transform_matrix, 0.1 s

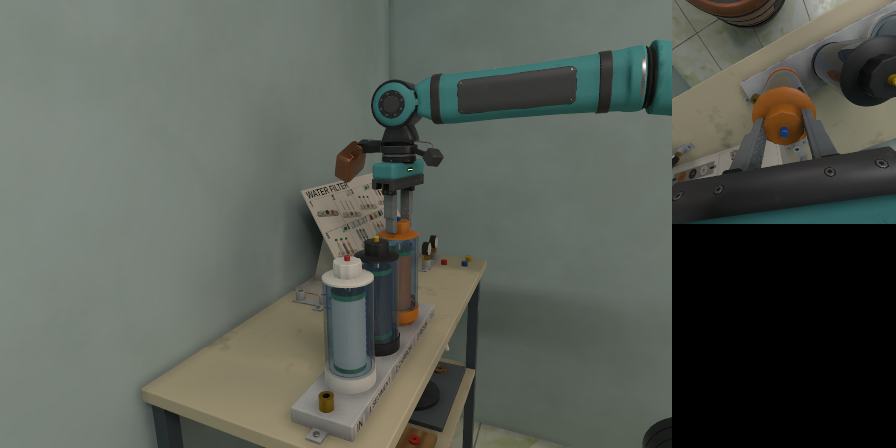R 557 134 227, 0 0 -100, -1 100 0, 42. Camera 119 827 421, 64 -74 -23, -76 -65 -3
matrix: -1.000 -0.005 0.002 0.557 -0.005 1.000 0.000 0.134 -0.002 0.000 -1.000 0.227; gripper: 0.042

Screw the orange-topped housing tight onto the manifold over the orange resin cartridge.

matrix: -0.817 0.576 0.000 0.557 0.576 0.817 -0.001 0.134 -0.001 -0.001 -1.000 0.226; gripper: 0.033
